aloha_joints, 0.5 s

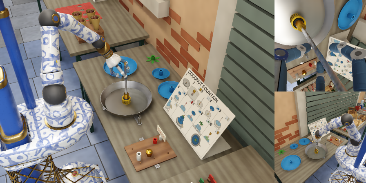R joints -78 31 -46 119 -19 28 88, 478 175 951, 46 -30 -84, 70 -46 54, 43, tips 0 -30 147, 25 15 147, -26 15 147. Torso joints 541. Base. Camera -18 -1133 2046, 30 69 -66, 91 -41 0
[-1.357, 0.542, -0.810, 2.078, -0.338, 0.493, 1.532, 0.30, 0.000, -0.030, 0.147, 0.025, 0.015, 0.147, -0.026, 0.015, 0.147, 0.541, 0.000, 0.000, 0.000]

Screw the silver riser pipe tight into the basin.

[-1.293, 0.787, -0.728, 2.098, -0.269, 0.260, 1.607, 0.31, 0.000, -0.029, 0.147, 0.025, 0.015, 0.147, -0.026, 0.015, 0.147, 0.541, 0.000, 0.000, 0.000]
